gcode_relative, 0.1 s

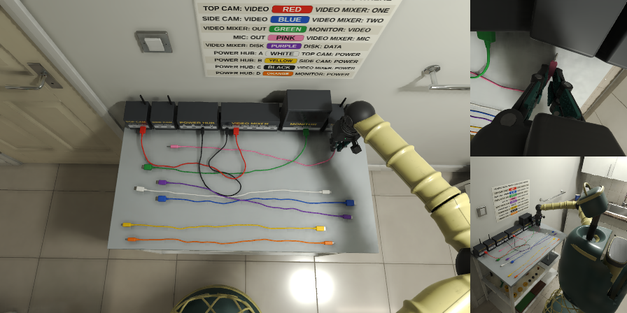R 785 -502 44, 0 0 -100, -6 -100 0, 11. Base. Camera 371 -115 1119, 33 -1 -94, -4 -100 0

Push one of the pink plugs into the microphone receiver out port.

G91 G1 X2.8 Y1.5 Z0.1 A0.0 B0.0 C0.0 S0.1
